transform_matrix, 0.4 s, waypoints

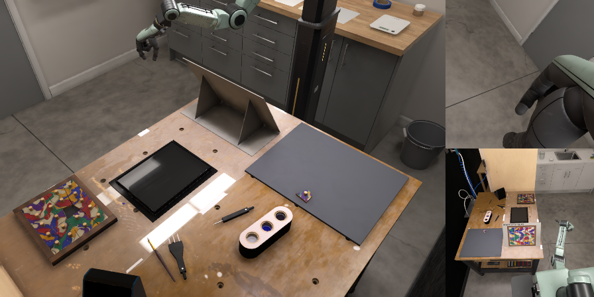R 452 626 145, -1 0 -100, 92 38 0, 17, tips 19 31 149, 20 81 150, 8 52 90, -13 49 80. Base. Camera -727 1690 1027, 41 -59 -69, -82 -58 0
matrix: -0.384 0.923 -0.005 0.452 0.923 0.384 0.002 0.626 0.004 -0.004 -1.000 0.145; gripper: 0.017; thumb: 0.019 0.031 0.149; index: 0.020 0.081 0.150; middle: 0.008 0.052 0.090; ring: -0.013 0.049 0.080
base: 0.000 0.000 0.000

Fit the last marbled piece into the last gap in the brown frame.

matrix: -0.384 0.923 -0.003 0.451 0.923 0.384 0.002 0.626 0.003 -0.002 -1.000 0.146; middle: 0.008 0.052 0.089; ring: -0.013 0.049 0.079
base: -0.087 0.003 -0.070
